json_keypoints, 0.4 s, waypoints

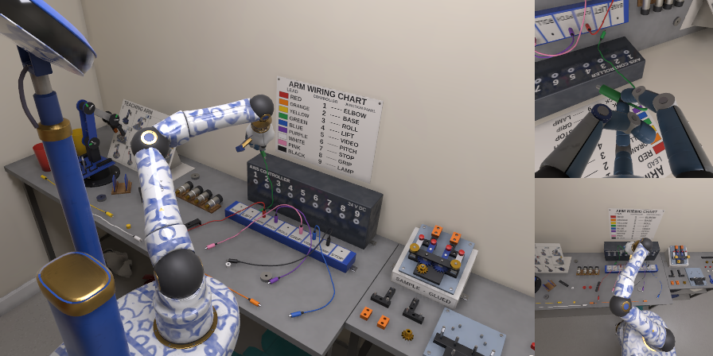R 611 205 1169, 45 38 -81, 44 69 57, 15, tips 0 28 101, 8 0 143, -9 4 143. Base. Camera -380 -597 1841, 67 52 -53, 62 -79 1
{"arm": {"points": [556.6, 159.4, 1266.5, 602.8, 192.7, 1159.4, 618.2, 216.8, 1179.2], "thumb": [0.0, 28.2, 101.3], "index": [7.8, -0.1, 142.6], "middle": [-9.4, 3.8, 143.3]}, "base": [0.0, 0.0, 0.000]}

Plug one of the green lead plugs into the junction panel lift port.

{"arm": {"points": [614.5, 197.7, 1282.4, 681.1, 241.2, 1192.0, 683.3, 257.4, 1203.6], "thumb": [0.0, 28.1, 101.4], "index": [-2.9, 3.2, 138.6], "middle": [4.3, -1.2, 134.5]}}
